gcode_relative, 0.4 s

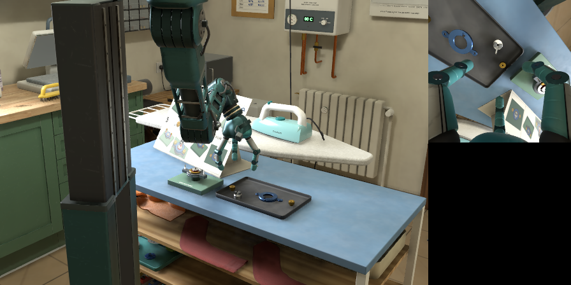R 176 422 105, -1 1 -100, -94 35 1, 98, tips 0 -62 153, 47 27 152, -48 28 153. Base. Camera 307 -1081 691, -13 94 -32, 99 14 1

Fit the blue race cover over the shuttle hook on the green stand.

G91 G1 X85.7 Y-27.0 Z-27.0 A0.3 B0.1 C-22.0 S77.1
M100 (thumb) 0.0 10.1 0.0
M100 (index) -4.6 -3.1 0.0
M100 (middle) 5.0 -2.7 0.0
